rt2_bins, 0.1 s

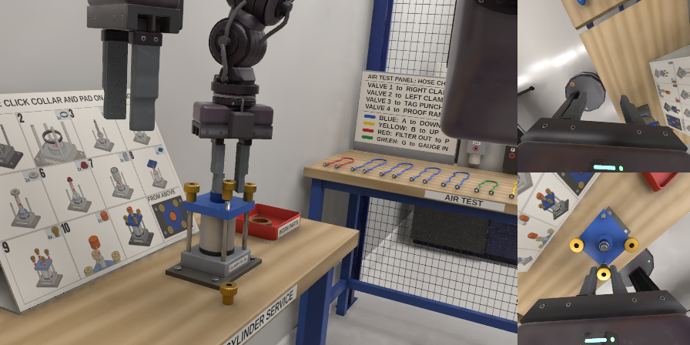R 447 -31 156, 0 0 -100, -63 -78 0, 23. L 378 276 292, 0 0 -100, 88 -48 0, 62. Base. Camera 26 678 358, 45 -87 -21, -88 -48 8

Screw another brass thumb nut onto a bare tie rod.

0 128 128 126 128 128 128 254 128 128 128 128 128 128 112 128 128 128
